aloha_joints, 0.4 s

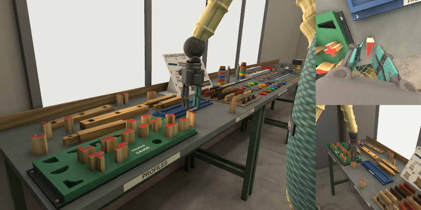R joints 160 20 -8 134 -36 -27 -112, 511 -350 92, 0 0 -100, -77 -64 0, 37. Torso joints 549. Base. Camera 300 518 354, 37 -88 -29, -92 -39 1
[2.794, 0.349, -0.143, 2.338, -0.631, -0.476, -1.952, 0.33, 0.549, 0.000, 0.000, 0.000]

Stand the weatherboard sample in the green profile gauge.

[2.714, 0.336, -0.152, 2.339, -0.661, -0.392, -1.935, 0.33, 0.549, 0.000, 0.000, 0.000]
